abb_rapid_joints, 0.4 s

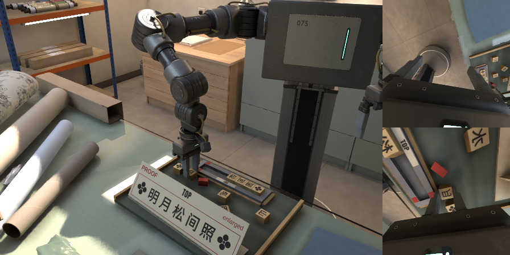R joints 96 42 -123 107 -60 -4 -91, 477 -325 40, 0 0 -100, 89 -46 0, 29. L joints 132 21 -127 125 -52 21 -136, 431 173 254, 0 0 -100, 58 -82 0, 110. Torso joints 685. Camera 1316 -33 678, -83 -29 -48, -33 94 0
T_ROB_R: MoveAbsJ [95.6,42.3,-123.5,106.7,-60.2,-4.0,-90.6], vmax, fine, tool0;
T_ROB_R: g_MoveTo 28.9;
T_ROB_L: MoveAbsJ [131.5,20.5,-126.9,125.2,-52.3,21.0,-135.9], vmax, fine, tool0;
T_ROB_L: g_MoveTo 110.0;
Set_torso [685.2];

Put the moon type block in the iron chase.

T_ROB_R: MoveAbsJ [99.1,43.2,-122.3,109.3,-63.2,-1.8,-88.7], vmax, fine, tool0;
T_ROB_R: g_MoveTo 19.9;
